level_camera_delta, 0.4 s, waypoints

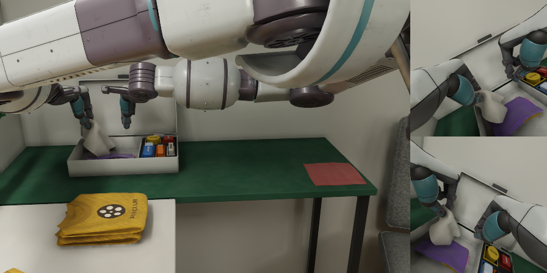R -256 393 1216, -22 93 29, -18 -33 93, 0, tips 20 47 154, 25 63 155, 9 54 91. L -376 392 1210, 19 93 32, -6 34 -94, 0, tips 20 -46 154, 25 -65 155, 9 -56 78. Base. Camera 519, 0 35 94, 100 1 0

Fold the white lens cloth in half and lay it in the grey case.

Rt501504499i500503500m500500501 L500500500t501489497i502511496m500500501 B500500500
